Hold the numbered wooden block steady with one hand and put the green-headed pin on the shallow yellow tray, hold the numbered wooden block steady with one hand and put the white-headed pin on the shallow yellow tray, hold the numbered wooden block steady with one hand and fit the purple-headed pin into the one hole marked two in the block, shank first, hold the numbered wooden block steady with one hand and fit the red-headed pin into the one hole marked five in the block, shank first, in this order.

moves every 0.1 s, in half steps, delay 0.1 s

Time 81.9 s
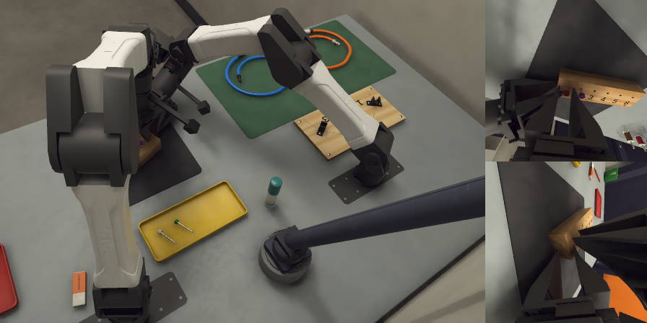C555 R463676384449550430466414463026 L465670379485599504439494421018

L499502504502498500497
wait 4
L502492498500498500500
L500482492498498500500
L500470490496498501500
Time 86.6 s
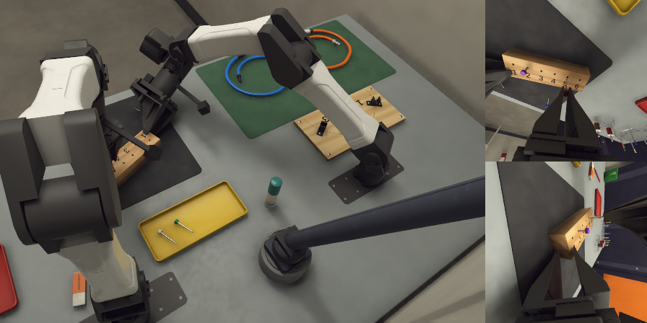C555 R463676384449550430466414463026 L450664357486599505443496418009

L500510502502498500500
hold
hold
hold
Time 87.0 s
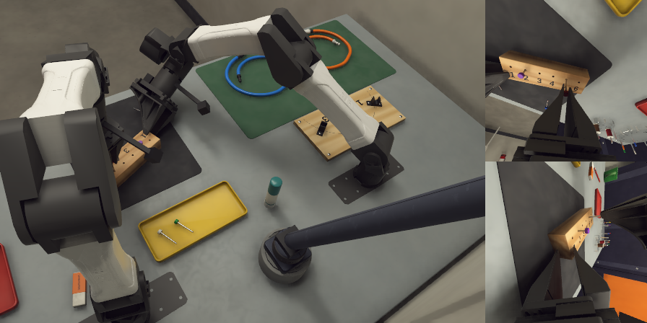C555 R463676384449550430466414463026 L450665357486599505443496418009

L498506509500498502500
L497512513
L497522515
L497528513
L497530507501498504500
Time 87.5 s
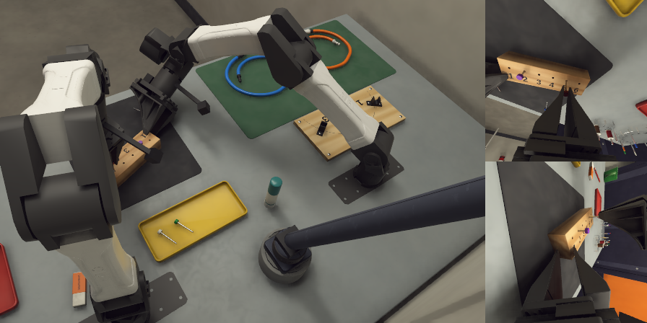C555 R463676384449550430466414463026 L450666357486599504443495418009

L498528502500498502513
L498520502
hold
hold
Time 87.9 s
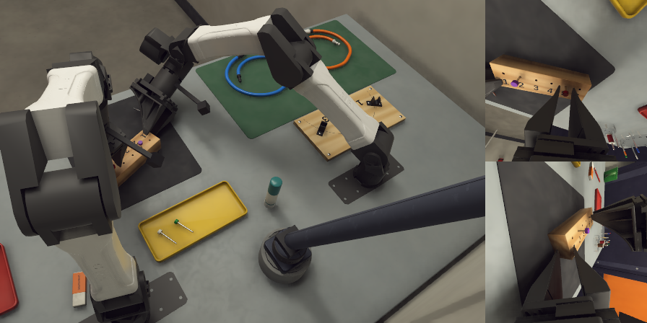C555 R463676384449550430466414463026 L451670357486599503443494418022

hold
hold
hold
hold
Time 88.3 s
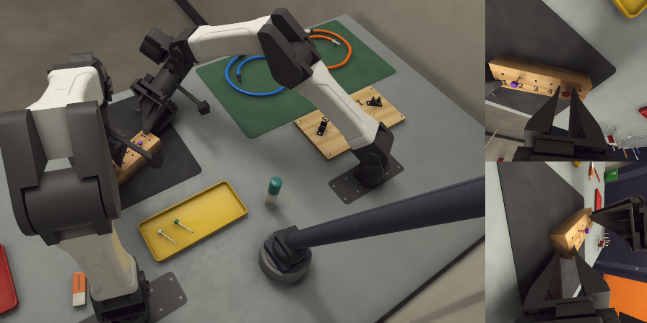C555 R463676384449550430466414463026 L451670357486599503443494418022

hold
hold
hold
hold
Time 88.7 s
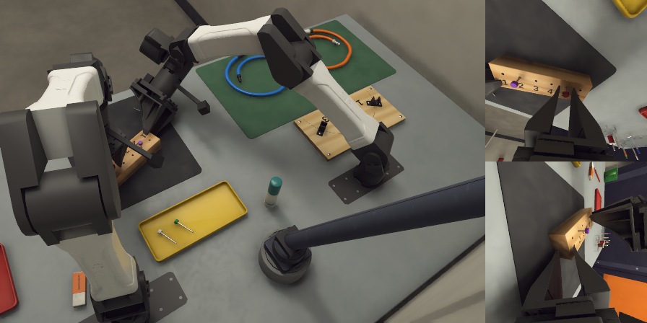C555 R463676384449550430466414463026 L450670357486599503443494418022

hold
hold
hold
hold
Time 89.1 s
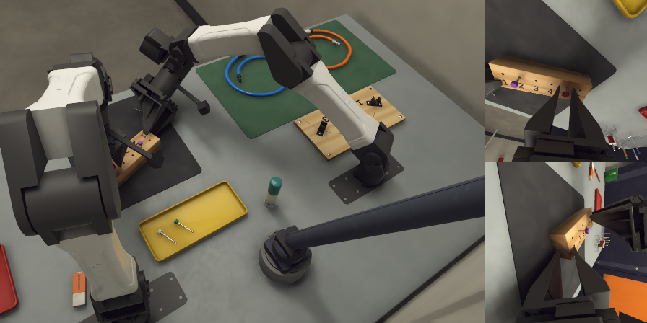C555 R463676384449550430466414463026 L451670357486599503443494418022

hold
R506518507511500494510 L500486492496500501500
R513492503502498498519 L504470481492500500500
R524466507495496497500 L503444475489502498500
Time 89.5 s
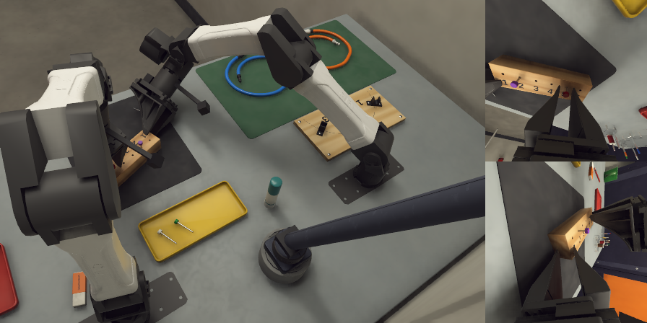C555 R463676384449551431466414462033 L450670357486599503443494418022

R540448516492496493530 L501424467489502496540
R551430526 L495412460491504496540
R559426538 L492410455493506495540
R548436541497498497500 L487422460497504497521
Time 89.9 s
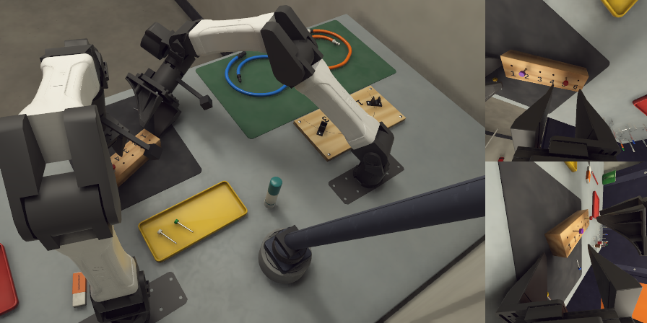C555 R465670387449549430467413463075 L450661356486599503443494418054

R530450536498498500500 L488440472500502498500
R519470522498498502500 L492462481502502498500
hold
hold
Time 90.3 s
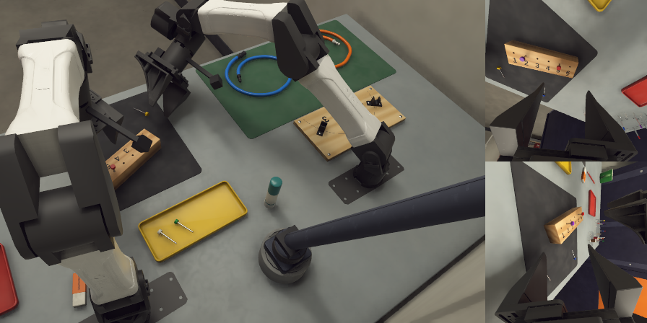C555 R470662394448550431467413462075 L447651353485599504443495418075

hold
L503496497
hold
hold
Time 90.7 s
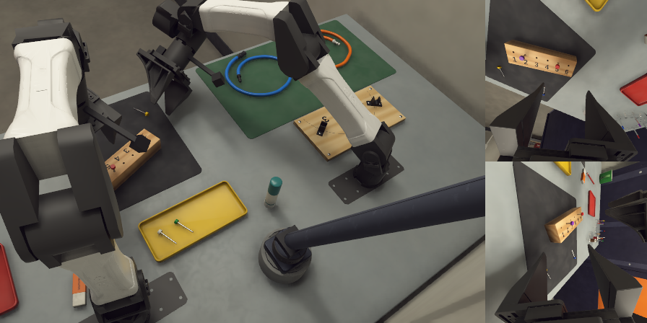C555 R471662394449550430467414462075 L447651352486599504443495418075

hold
hold
hold
hold
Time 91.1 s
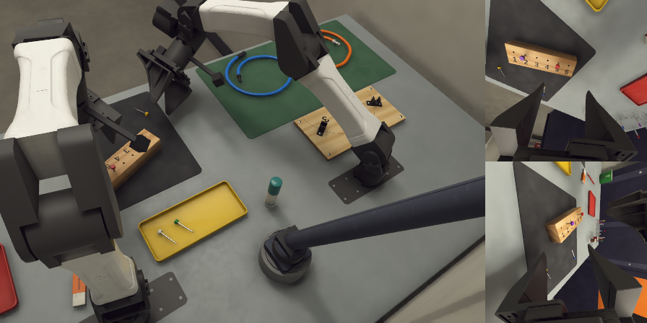C555 R471662394449550430467414462075 L447650352486599504443495418075

hold
hold
hold
hold
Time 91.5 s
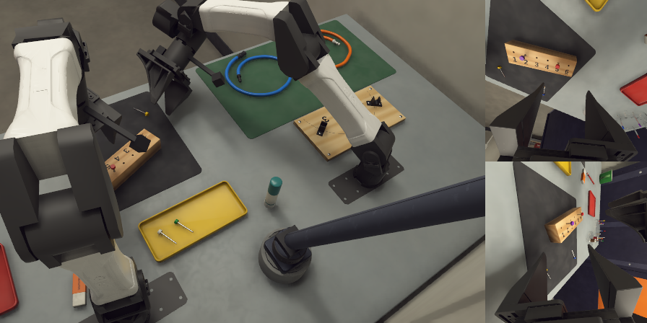C555 R471662394449550430467414462075 L447650352486599504443495418075

done
